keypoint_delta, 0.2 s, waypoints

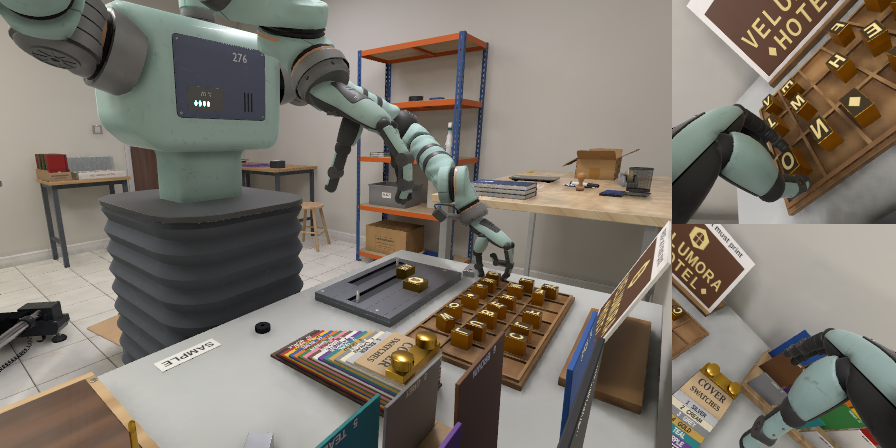R 32 53 415, 0 100 0, 76 0 -65, 81, tips 13 -10 103, 18 89 104, 3 90 105. L 320 274 737, 0 100 0, -81 0 59, 18, tips 13 -18 105, 12 -61 105, 6 -37 62. Base. Camera 303, 0 22 98, 100 0 0

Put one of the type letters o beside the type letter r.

R500500500 L500500500506500496494500504t499495500i500505500m500500500
